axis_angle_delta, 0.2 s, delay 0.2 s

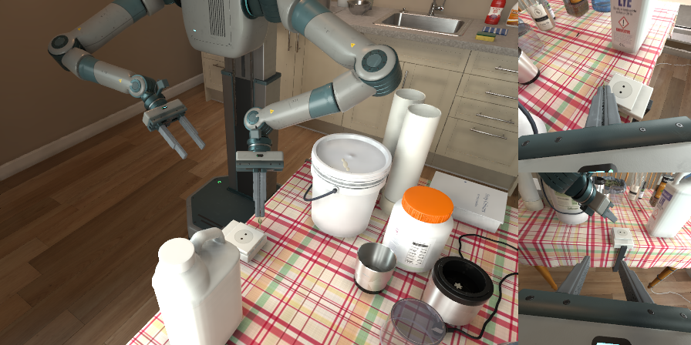R 454 182 156, 12 84 -54, 99 -14 -1, 60. L 517 472 92, 63 43 -65, 57 -82 2, 1. Camera 1093 853 736, -67 -45 -59, -55 83 0

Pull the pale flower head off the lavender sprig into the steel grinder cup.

right position: 0.0 0.0 0.0
left position: 8.5 4.0 -0.1; rotation: 0.01 0.01 1.00 19.6; gripper: 0.0
